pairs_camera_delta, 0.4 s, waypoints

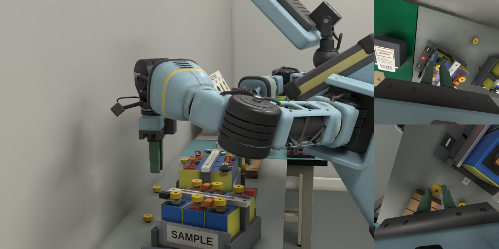R 185 123 1698, 2 98 18, -84 11 -54, 25. L -69 94 1174, 2 98 19, 19 -19 96, 16. Base. Camera 511, -2 -98 -18

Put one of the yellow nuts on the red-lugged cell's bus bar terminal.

R: position x=-31 y=-80 z=-65 rotation rx=-0.2 ry=-17.1 rz=-3.1 grip=-25 | L: position x=+0 y=+0 z=+0 | base forward=+0 left=+0 turn_left=+0.0
